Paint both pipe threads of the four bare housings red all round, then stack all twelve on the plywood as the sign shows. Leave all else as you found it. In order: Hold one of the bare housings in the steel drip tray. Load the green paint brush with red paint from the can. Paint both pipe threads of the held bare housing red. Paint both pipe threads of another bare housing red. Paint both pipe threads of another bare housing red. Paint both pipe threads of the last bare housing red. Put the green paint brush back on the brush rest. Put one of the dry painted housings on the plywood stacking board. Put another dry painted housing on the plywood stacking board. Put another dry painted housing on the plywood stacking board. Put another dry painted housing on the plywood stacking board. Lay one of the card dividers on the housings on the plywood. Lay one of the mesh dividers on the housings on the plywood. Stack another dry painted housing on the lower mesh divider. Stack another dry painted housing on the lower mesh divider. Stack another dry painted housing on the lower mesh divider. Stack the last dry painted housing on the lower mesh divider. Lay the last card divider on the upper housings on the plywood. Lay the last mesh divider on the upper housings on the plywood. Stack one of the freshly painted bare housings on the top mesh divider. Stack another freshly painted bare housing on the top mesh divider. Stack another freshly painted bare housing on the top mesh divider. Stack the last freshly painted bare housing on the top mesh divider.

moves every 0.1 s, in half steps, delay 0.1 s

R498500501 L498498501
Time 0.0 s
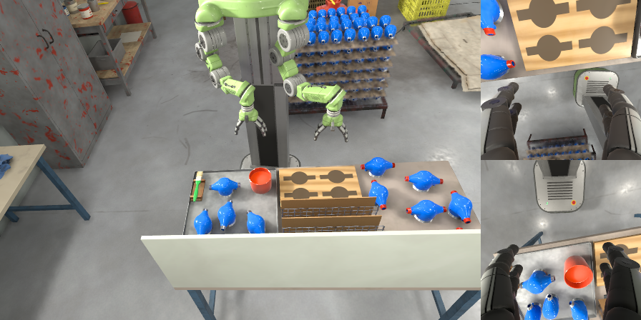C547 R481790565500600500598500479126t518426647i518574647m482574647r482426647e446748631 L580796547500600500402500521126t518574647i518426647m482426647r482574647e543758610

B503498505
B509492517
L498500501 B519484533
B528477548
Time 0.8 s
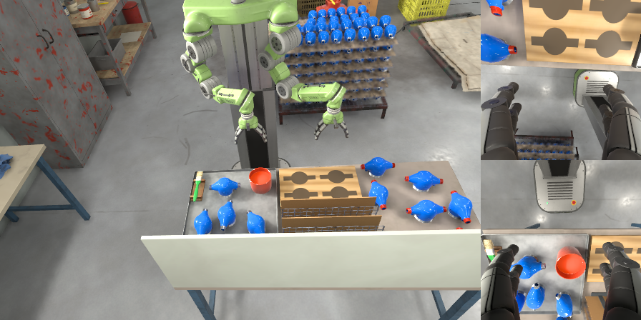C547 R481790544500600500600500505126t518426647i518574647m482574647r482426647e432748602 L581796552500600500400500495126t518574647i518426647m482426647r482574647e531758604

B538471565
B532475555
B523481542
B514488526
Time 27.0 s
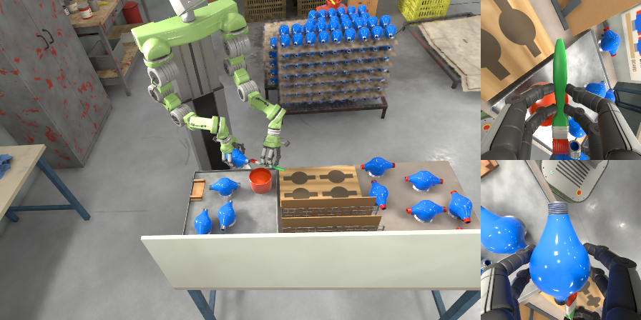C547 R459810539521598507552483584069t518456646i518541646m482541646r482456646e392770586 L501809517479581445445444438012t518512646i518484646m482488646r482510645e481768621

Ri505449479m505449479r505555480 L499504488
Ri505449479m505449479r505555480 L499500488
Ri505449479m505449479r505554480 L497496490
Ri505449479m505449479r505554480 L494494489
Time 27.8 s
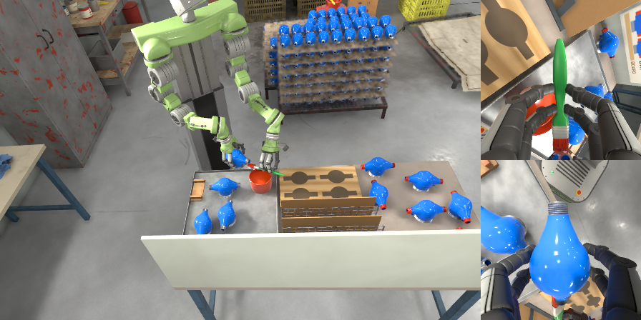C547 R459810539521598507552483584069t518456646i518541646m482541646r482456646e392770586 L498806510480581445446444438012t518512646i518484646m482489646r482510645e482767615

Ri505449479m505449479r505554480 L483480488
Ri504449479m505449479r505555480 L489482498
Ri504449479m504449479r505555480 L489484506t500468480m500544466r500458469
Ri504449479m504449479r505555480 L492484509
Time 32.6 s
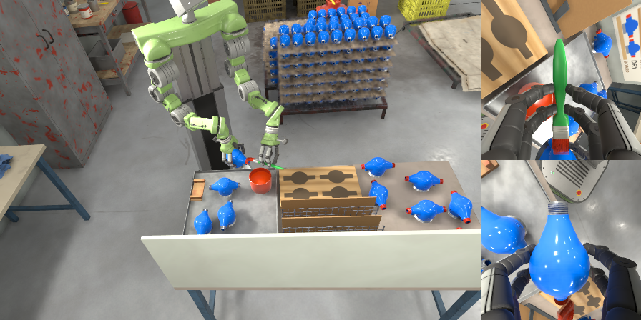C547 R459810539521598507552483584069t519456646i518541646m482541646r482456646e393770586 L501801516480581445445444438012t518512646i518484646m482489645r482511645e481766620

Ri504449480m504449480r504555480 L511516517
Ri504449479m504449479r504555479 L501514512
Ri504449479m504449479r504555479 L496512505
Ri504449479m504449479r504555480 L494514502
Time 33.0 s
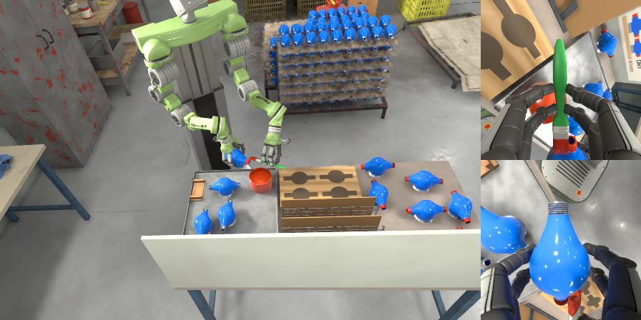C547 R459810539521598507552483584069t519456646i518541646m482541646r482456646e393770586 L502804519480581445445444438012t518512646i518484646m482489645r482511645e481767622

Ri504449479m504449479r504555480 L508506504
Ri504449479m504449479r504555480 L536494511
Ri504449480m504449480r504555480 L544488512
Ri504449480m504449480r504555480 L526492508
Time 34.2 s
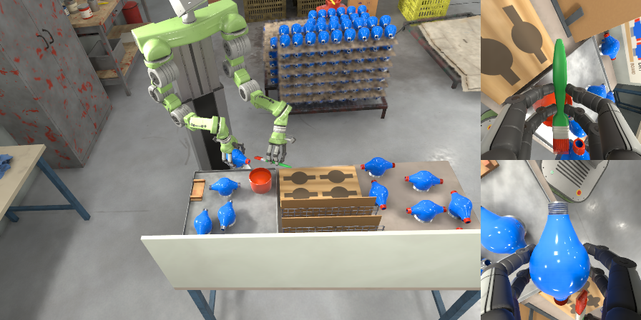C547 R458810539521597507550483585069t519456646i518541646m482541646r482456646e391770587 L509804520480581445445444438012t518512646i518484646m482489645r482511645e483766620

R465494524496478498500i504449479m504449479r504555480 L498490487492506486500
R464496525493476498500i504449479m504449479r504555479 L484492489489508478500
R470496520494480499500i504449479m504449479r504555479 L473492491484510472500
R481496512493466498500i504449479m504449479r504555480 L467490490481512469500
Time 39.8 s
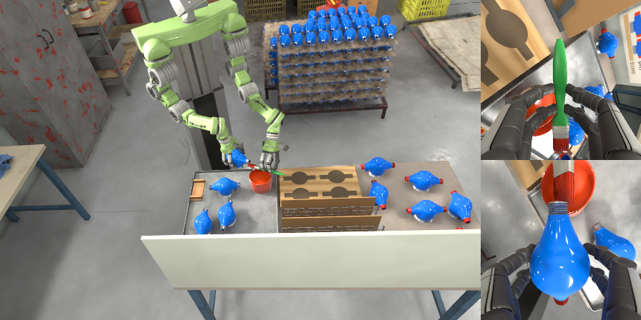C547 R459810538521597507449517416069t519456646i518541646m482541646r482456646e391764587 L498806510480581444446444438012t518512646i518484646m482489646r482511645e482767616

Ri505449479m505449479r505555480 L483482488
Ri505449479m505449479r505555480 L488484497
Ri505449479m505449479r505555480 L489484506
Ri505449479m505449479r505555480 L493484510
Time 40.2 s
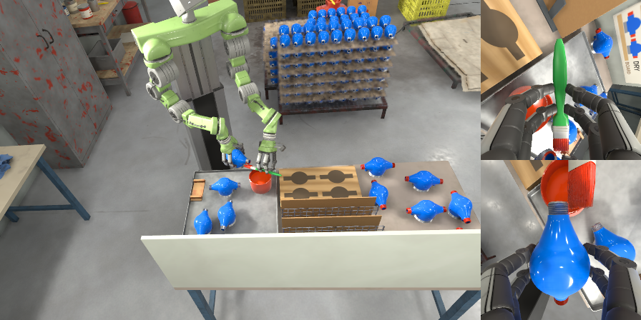C547 R459811538521597507449517416069t519456646i518541646m482541646r482456646e391764587 L495803508480581444446444438012t518512646i518484646m482489646r482511645e481766615

Ri505449479m505449479r505555480 L497480512
Ri505449479m505449479r505555480 L502478516
Ri505449479m505449479r505555480 L505480516
Ri505449479m505449479r505555480 L507486512
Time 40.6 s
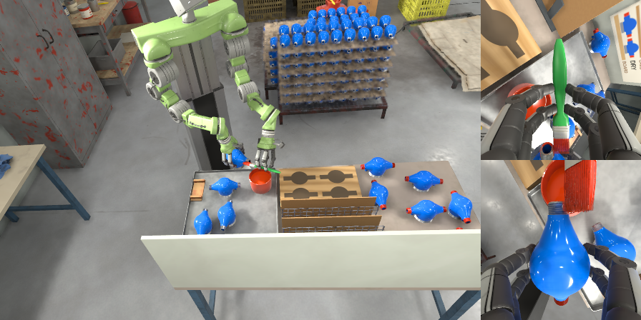C547 R459811538521597507449517416069t519456646i518541646m482541646r482456646e392764587 L495799510480581444446444438012t518512646i518484646m482489645r482511645e481764616

Ri505449479m505449479r505555480 L510492510
Ri505449479m505449479r505555480 L513494508
Ri505449479m505449479r505555480 L512496509
Ri505449479m505449479r505555480 L508500511
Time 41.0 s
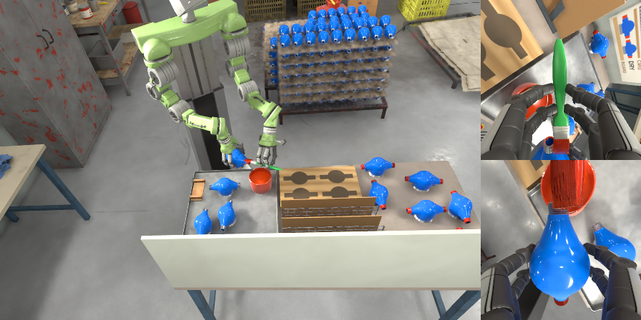C547 R459811538521598507449517416069t519456646i518541646m482541646r482456646e392764587 L497797512480581444446443438012t518512646i518484646m482489645r482511645e481764617

Ri505449479m505449479r505555480 L512508519
Ri505449479m505449479r505555480 L518518527500500500500
Ri505449479m505449479r505555480 L520522530
Ri505449479m505449479r505555480 L517522525
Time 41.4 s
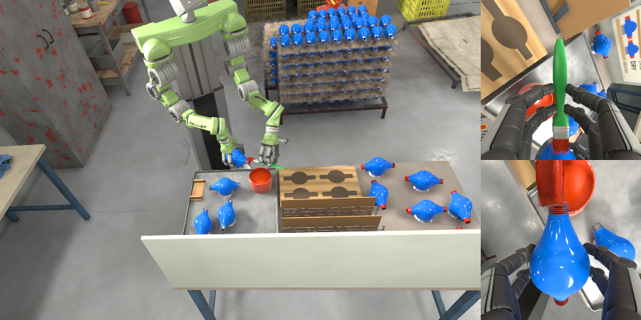C547 R459811538521598507449517416069t519456646i518541646m482541646r482456646e392764587 L500800516480581445446444438012t518512646i518484646m482489645r482511645e481765620

Ri505449479m505449479r505555480 L511518517
Ri505449479m505449479r505555480 L501514512
Ri505449479m505449479r505555480 L496512508
Ri505449479m505449479r505555480 L494512502
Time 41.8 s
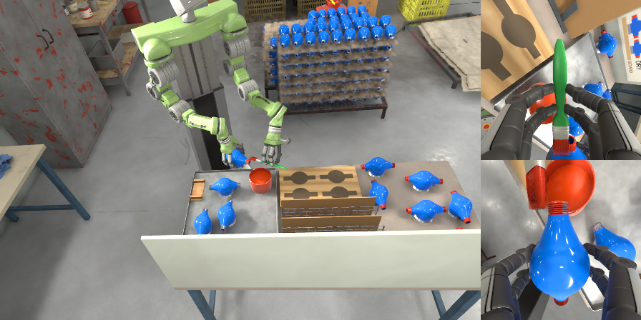C547 R459811538521598507449517416069t519456646i518541646m482541646r482456646e392764587 L502804519480581445446444438012t518512646i518484646m482489645r482511645e481767622

Ri505449479m505449479r505555480 L493516498
Ri505449479m505449479r505555480 L491520492
Ri505449479m505449479r505555480 L493518488
Ri505449479m505449479r505555480 L496510485
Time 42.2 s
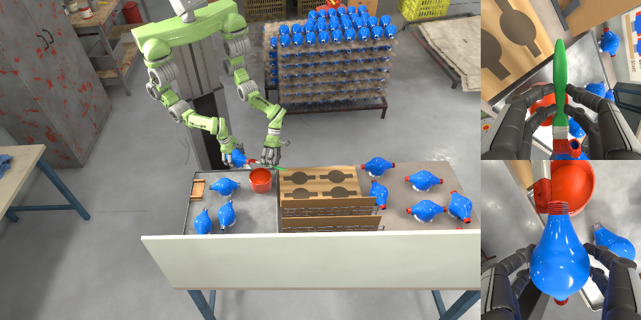C547 R459810538521597507448517416069t519456646i518541646m482541646r482456646e392764587 L501808517480581445446444438012t518512646i518484646m482489645r482510645e481768621

Ri505449479m505449479r505555480 L498504487
Ri505449479m505449479r505555480 L499500488
Ri505449479m505449479r505555480 L497496490
Ri505449479m505449479r505555480 L494494489
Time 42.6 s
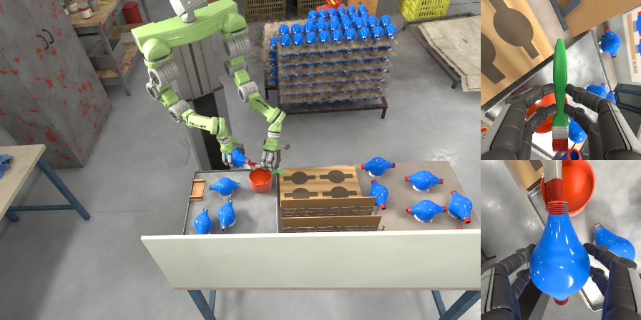C547 R459810538521597507449517416069t519456646i518541646m482541646r482456646e391764587 L501809514480581445446444438012t518512646i518484646m482489646r482510645e481768619

Ri505449479m505449479r505555480 L488488484
Ri505449479m505449479r505555480 L480478477
Ri505449479m505449479r505555480 L476474475
Ri505449479m505449479r505555480 L479474479
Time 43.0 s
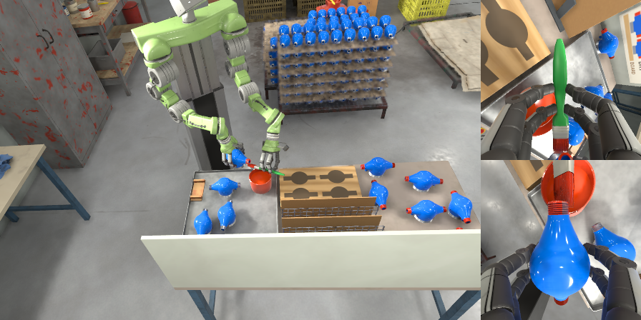C547 R459811538521597507449517416069t519456646i518541646m482541646r482456646e391764587 L498806510480581444446444438012t518512646i518484646m482489646r482511645e482766616

Ri505449479m505449479r505555480 L483480488
Ri505449479m505449479r505555480 L487482500
Ri505449479m505449479r505555480 L490484507
Ri505449479m505449479r505555480 L493486510
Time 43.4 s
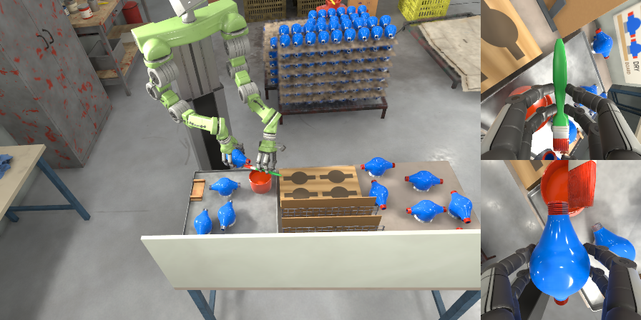C547 R459811538521597507449517416069t519456646i518541646m482541646r482456646e391764587 L495803508480581444446444438012t518512646i518484646m482489646r482511645e481765615

Ri505449479m505449479r505555480 L497482512
Ri505449479m505449479r505555480 L501478514
Ri505449479m505449479r505555480 L505478516
Ri505449479m505449479r505555480e502496499 L507484512e503504500
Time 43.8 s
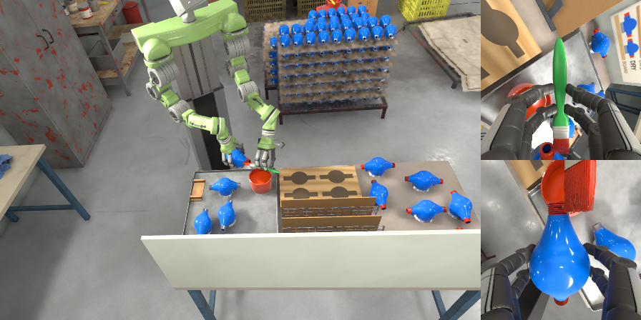C547 R459811538521598507449517416069t519456646i518541646m482541646r482456646e392764587 L495798510480581444446443438012t518512646i518484646m482489645r482511645e481764616

Ri505449479m505449479r505555480 L510492510
Ri505449479m505449479r505555480 L513494508
Ri505449479m505449479r505555480 L512498509
Ri505449479m505449479r505555480 L508502511
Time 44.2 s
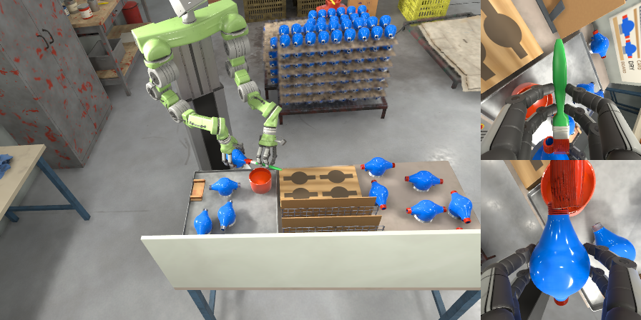C547 R459811538521598507449517416069t519456646i518541646m482541646r482456646e392764587 L497797512480581444446444437012t518512646i518484646m482489645r482511645e482765616

Ri505449479m505449479r505555480 L512508519
Ri505449479m505449479r505555480 L518516527
Ri505449479m505449479r505555480 L520522530
Ri505449479m505449479r505555480 L518522527
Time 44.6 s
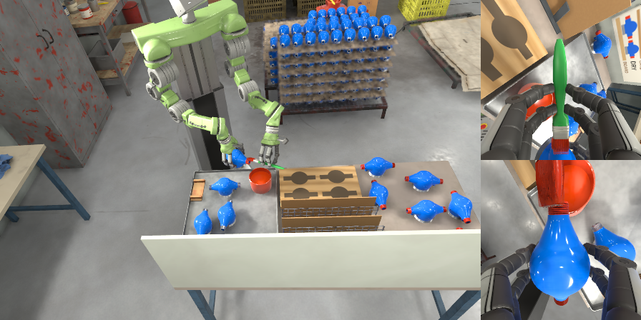C547 R459811538521598507449517416069t519456646i518541646m482541646r482456646e392764587 L500800516480581445446444438012t518512646i518484646m482489645r482511645e481766620

Ri505449479m505449479r505555480 L511518517
Ri505449479m505449479r505555480 L501514512
Ri505449479m505449479r506555480 L495512506
Ri505449479m505449479r506555480 L494512502
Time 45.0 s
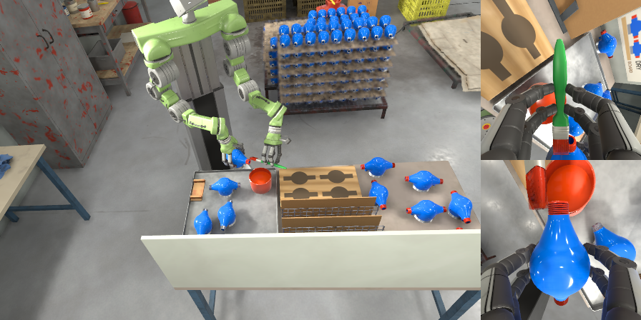C547 R459811538521598507449517416069t519456646i518541646m482541646r482456646e392764587 L502804519480581445446443438012t518512646i518484646m482489645r482511645e481767622

Ri505449479m505449479r506555480 L508508504
Ri505449479m505449479r506555480 L537496509
Ri505449479m505449479r506555480 L544488512
Ri505449479m505449479r506555480 L526490508
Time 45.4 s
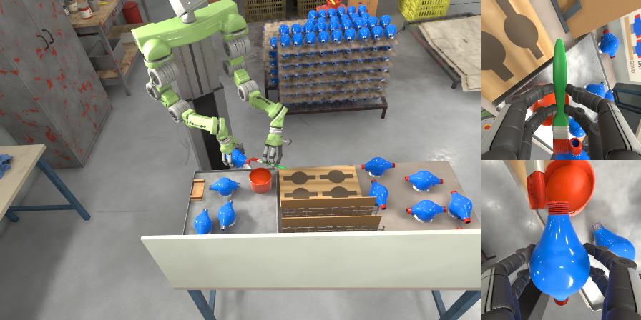C547 R459810538521597507449517416069t519456646i518541646m482541646r482456646e391764587 L507805520480581444446443438012t518512646i518484646m482489645r482511645e483767621

Ri505449479m505449479r506555480
Ri505449479m505449479r506555480
Ri505449479m505449479r506555480
Ri505449479m506449479r506555480
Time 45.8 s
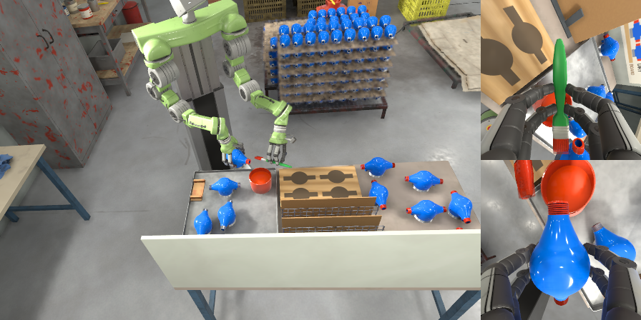C547 R459811538521597507449517416069t519456646i518541646m482541646r482456646e391764587 L509804520480581444446444438012t518512646i518484646m482489645r482511645e483767621

Ri505449479m506449479r506555480
Ri506449479m506449479r506555480
Ri506449479m506449479r506555480
Ri506449479m506449479r506555480
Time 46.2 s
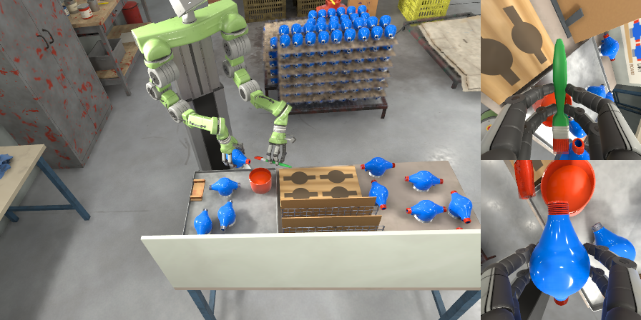C547 R459811538521597507449517416069t519456646i518541646m482541646r482456646e391764587 L509804520480581444446444438012t518512646i518484646m482489645r482511645e483767621

Ri506449479m506449479r506555480 L500498500
Ri506449479m506449479r506555480
Ri506449479m506449479r506555480
Ri506449479m506449479r506555480
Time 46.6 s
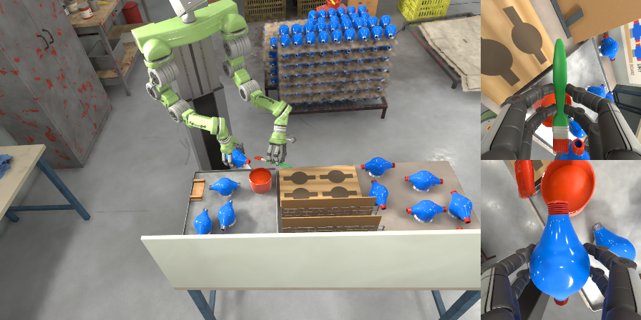C547 R459811538521597507449517416069t519456646i518541646m482541646r482456646e391764587 L509804520480581444446444438012t518512646i518484646m482489645r482511645e483767621

R498494501500502500500i506449479m506449479r506555480 L501498502
R501492492498506501500i506449479m506449479r506555480 L513494498
R507488480498510504500i506449479m506449479r506555480 L526488495500498500500
R514486459499518506500i506449479m506449479r506555480 L542478506500492500500
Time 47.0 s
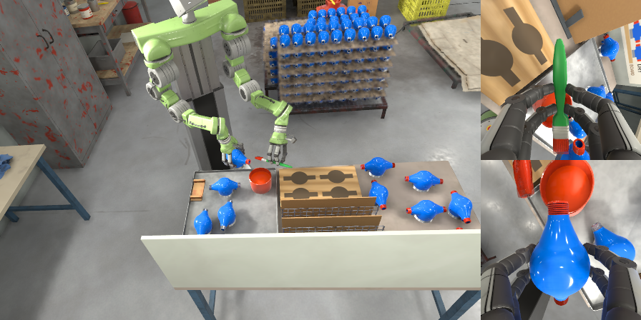C547 R459810536520598506445516418069t519456646i518541646m482541646r482456646e393763586 L512803519480581444446443437012t518512646i518484646m482489645r482511645e484766619

R521486439498528507500i506449479m506449479r506555480 L553468520500486500500
R525490423497534510500i506449479m506449479r506555480 L559460535500482500500
R530492417497534510500i506449479m506449479r506555480 L560454542499480498500
R532496413497534510500i506449479m506449479r506555480 L549460538500484500500
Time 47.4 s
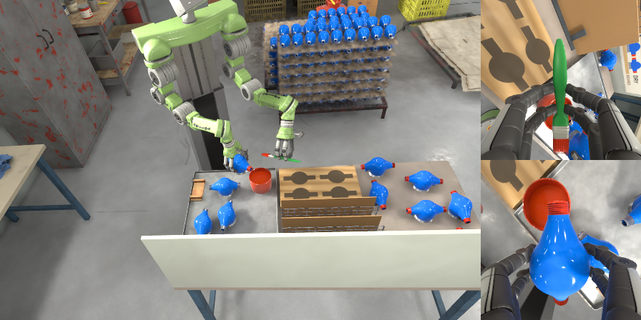C547 R464809523515599502430512430069t519456646i518541646m482541646r482456646e403761575 L522797524486581442453443432012t518512646i518484646m482489645r482511645e486763621

R529502410497536510500i506449479m506449479r506555480 L535472526502490499500
R528510408500538510500i506449479m506449479r506555480 L517486512502494499500
R529516410500536510500i506449479m506449479r506555480 L504494505
R529526413499536508500i506449479m506449479r506555480
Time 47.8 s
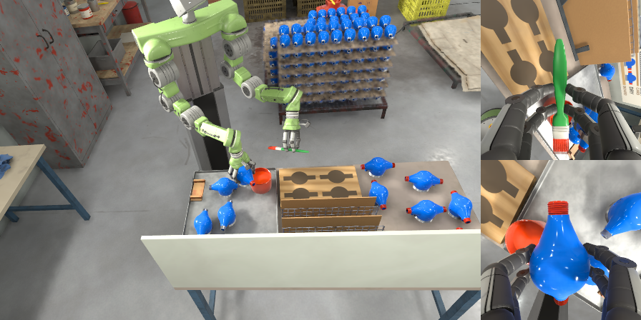C547 R471812502506600500412505453069t519456646i518541646m482541646r482456646e416757559 L529792528490581442458444429012t518512646i518484646m482489645r482511645e487762622

R527536419499534508500i506449479m506449479r506555480
R520542437500528507500i506449479m506449479r506555480
R514544459500520503500i506449479m506449479r506555480
R507542480498512501500i506449479m506449479r506555480
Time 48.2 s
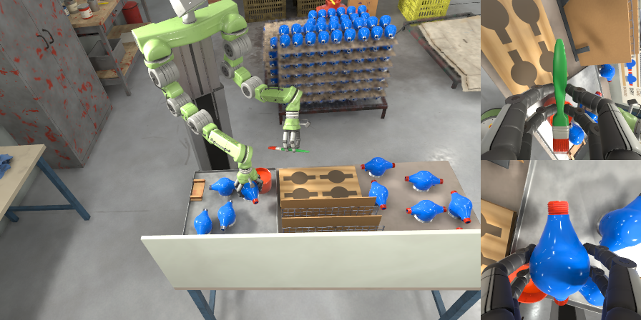C547 R475820488500600500404500471069t519456646i518541646m482541646r482456646e425752546 L529792528490581442458444429012t518512646i518484646m482489645r482511645e487762622

R502532493i506449479m506449479r506555480
R500516500i506449479m506449479r506555480
R497502502499500498500i506449479m506449479r506555480
R498494501i506449479m506449479r506555480
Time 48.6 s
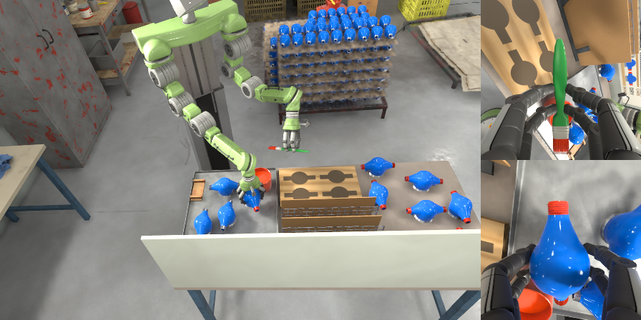C547 R476827486499600500403499474069t519456646i518541646m482541646r482456646e426753545 L529792528490581442458444429012t518512646i518484646m482489645r482511645e487762622

Ri506449479m506449479r506555480
Ri506449479m506449479r506555480
Ri506449479m506449479r506555480
R497496502i506449479m506449479r506555480
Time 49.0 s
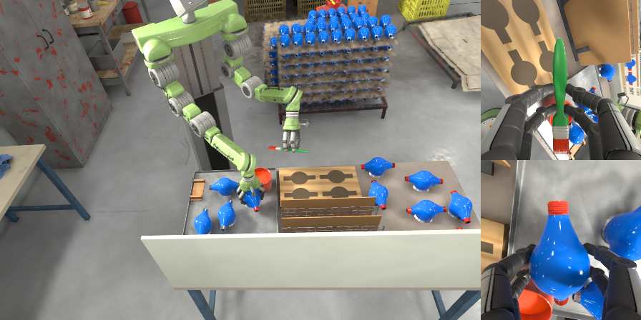C547 R476827486500600500403500474069t519456646i518541646m482541646r482456646e426753545 L529792528490581442458444429012t518512646i518484646m482489645r482511645e487762622

R497506502i506449479m506449479r506555480
R497520502i506449479m506449479r506555480
R497532502i506449479m506449479r506555480
R497536502i506449479m506449479r506555480
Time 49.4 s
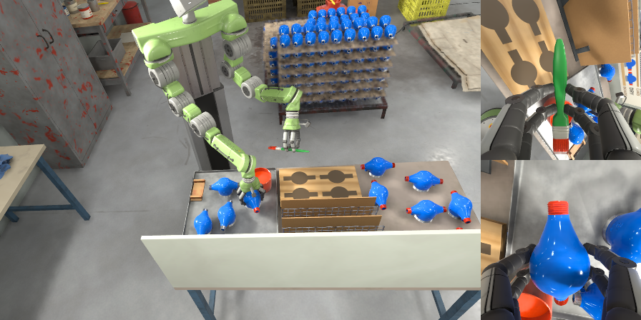C547 R476832486500600500403500474069t519456646i518541646m482541646r482456646e427754544 L529792528490581442458444429012t518512646i518484646m482489645r482511645e487762622

R497530502i506449479m506449479r506555480
R498518501i506449479m506449479r506555480
R497506502i506449479m506449479r506555480
Ri506449479m506449479r506555480
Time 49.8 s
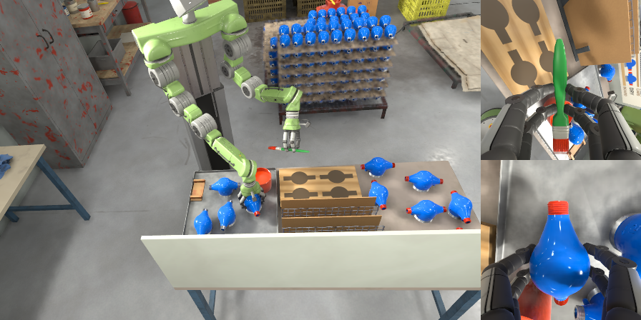C547 R476837486500600500403500474069t519456646i518541646m482541646r482456646e427755544 L529792528490581442458444429012t518512646i518484646m482489645r482511645e487762622

Ri506449479m506449479r506555480
Ri506449479m506449479r506555480
R498498501t499528495i503459487m503459487r503544488
Rt499509499i502485498m502485498r502516499
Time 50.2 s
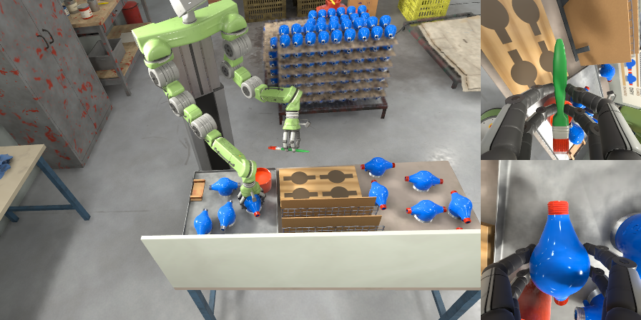C547 R476837486500600500403500474069t519456646i518541646m482541646r482456646e427755544 L529792528490581442458444429012t518512646i518484646m482489645r482511645e487762622

R498494501t500499500i500500501m500500501r500500501
R498488504t500499500i500501500m500501500r500499500
R497480502t500499500i500501500m500501500r500499500
R497470502t500498500i500501500m500501500r500498500
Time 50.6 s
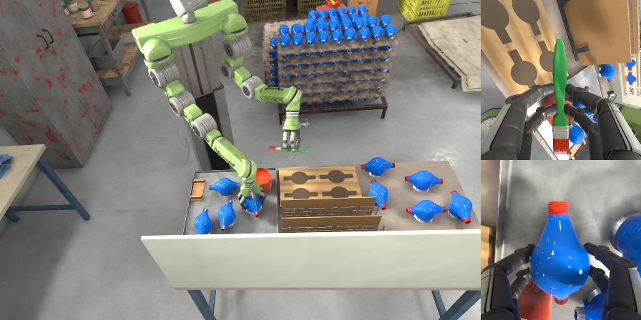C547 R476836486500600500403500474075t519453646i518544647m482544647r482454647e427755544 L529792528490581442458444429012t518512646i518484646m482489645r482511645e487762622

R493460500500502500500t500495500i500506500m500506500r500495500
R481448495500506500500t500489500i500513500m500513500r500489500
R468436487500512500500t500486500i500516500m500516500r500486500
R447434477502522499500t500487500i500515500m500515500r500487500
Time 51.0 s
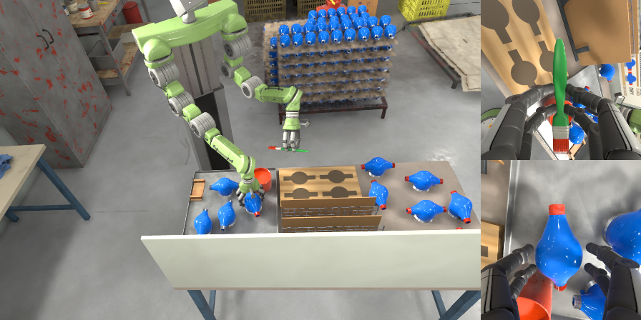C547 R473825485500600499402500479096t519443647i518555647m482555647r482444647e424754545 L529792528490581442458444429012t518512646i518484646m482489645r482511645e487762622

R429440469503528500500t500493500i500509500
R415454461501532502500
R409468459501534502500
R409486459501534502500
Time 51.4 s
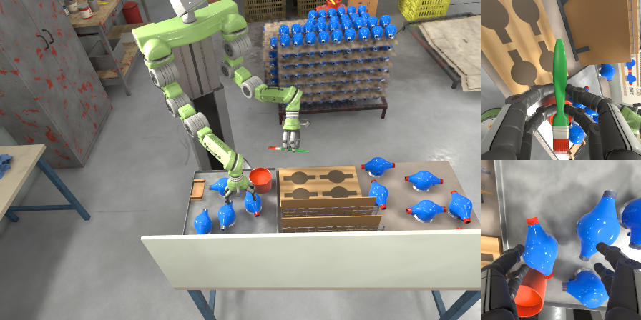C547 R459816478501600500400501498112t519436647i518564647m482564647r482436647e416753543 L529792528490581442458444429012t518512646i518484646m482489645r482511645e487762622

R418500462500532500500
R442512474498524501500
R466516485498514501500
R484512495
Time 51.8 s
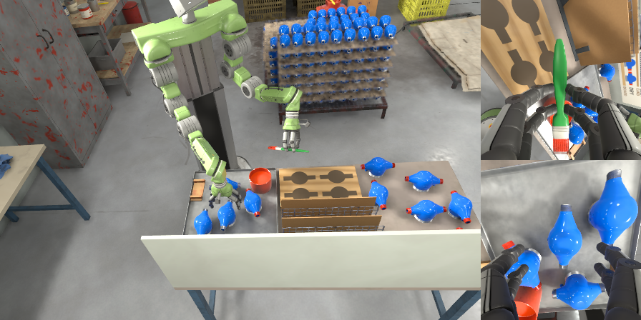C547 R445817471501600500402501518112t519436647i518564647m482564647r482436647e410754541 L529792528490581442458444429012t518512646i518484646m482489645r482511645e487762622

hold
R500498503500500500500
hold
hold
